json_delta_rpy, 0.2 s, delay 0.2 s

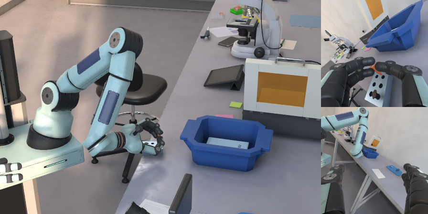R 523 -126 1139, 7 99 -12, 94 -2 34, 152, tips 0 -92 177, 15 90 178, -15 90 178. L 384 487 977, -4 97 -24, 84 -9 -53, 0, tips 0 12 158, 15 -7 159, -15 -11 160. Camera 1847 -428 1998, -75 47 -46, 53 85 -1

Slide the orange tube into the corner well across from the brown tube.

{"left": {"position": {"x": 0.4, "y": -0.6, "z": -0.5}, "rotation": {"roll": 1.9, "pitch": 0.5, "yaw": -0.7}}}
